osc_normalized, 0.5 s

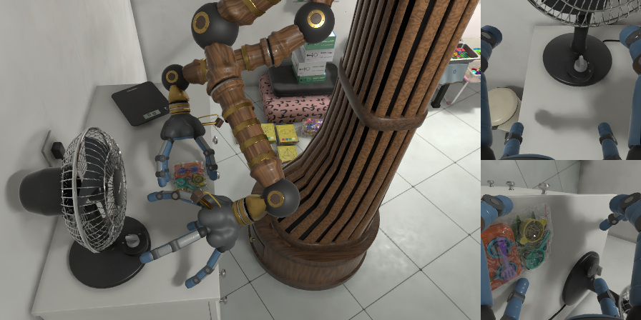R 522 259 845, -6 71 -71, 66 56 50, 172, tips 0 -95 179, 96 0 179, 0 96 180, -95 1 180. L 550 501 901, 87 -1 -50, 34 -71 61, 195, tips 0 110 179, 110 0 179, 0 -110 179, -110 0 179. Camera 436 960 1671, -6 -67 -74, -100 9 1

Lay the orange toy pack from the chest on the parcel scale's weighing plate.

[0.004, -0.038, -0.039, 0.000, 0.000, 0.000, -0.39, 0.000, 0.100, 0.006, -0.133, 0.000, 0.009, 0.000, -0.133, 0.009, 0.136, 0.001, 0.009, 0.000, 0.000, 0.000, 0.000, 0.000, 0.000, -1.00, 0.000, 0.000, 0.000, 0.000, 0.000, 0.000, 0.000, 0.000, 0.000, 0.000, 0.000, 0.000]
